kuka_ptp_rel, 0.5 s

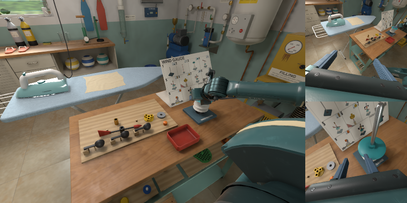R joints 72 100 -87 117 -139 51 70, 430 -549 158, 61 -38 -69, -52 -85 1, 47. L joints -3 70 51 111 -64 90 -30, 370 389 391, 57 -62 -53, -77 -63 -9, 110. Torso joints 390. Base. Head -35 36. Camera 101 -50 534, 67 -46 -58, -57 -82 0

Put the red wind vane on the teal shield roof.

R: PTP_REL {A1 -2.74, A2 -11.82, A3 0.98, A4 3.77, A5 -3.33, A6 2.76, A7 0.04}
